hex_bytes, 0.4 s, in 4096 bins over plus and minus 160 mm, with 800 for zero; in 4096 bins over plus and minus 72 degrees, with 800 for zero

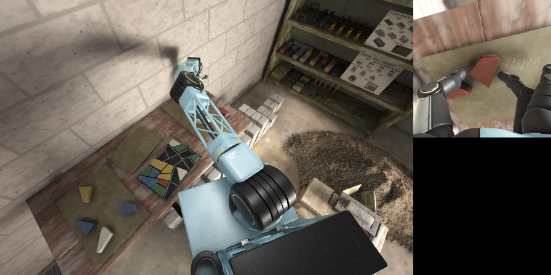R -75 968 968, 2 100 -3, 52 -4 -86, 71, tips 0 -48 176, 30 124 157, 0 46 178, -30 125 157. Base. Camera 1024, 0 85 52, 100 0 0

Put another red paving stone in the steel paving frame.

7FE7F9869800800800A268008438018008008008007B8801800800800800800800
